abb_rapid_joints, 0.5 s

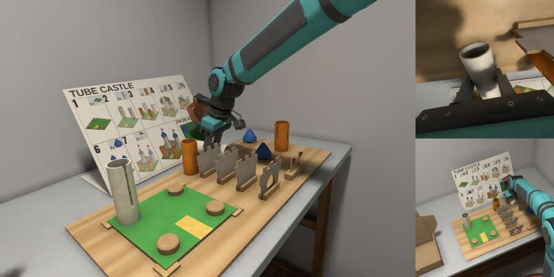R joints 19 4 114 8 45 -23, 695 -193 35, 31 0 -95, 2 100 0, 44. Camera 292 397 313, 54 -78 -32, -83 -55 -7
MoveAbsJ [18.8,4.3,113.9,7.7,44.8,-22.5], vmax, fine, tool0;
g_MoveTo 43.6;

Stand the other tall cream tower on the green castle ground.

MoveAbsJ [19.1,2.2,112.2,3.5,47.8,-10.4], vmax, fine, tool0;
g_MoveTo 42.1;
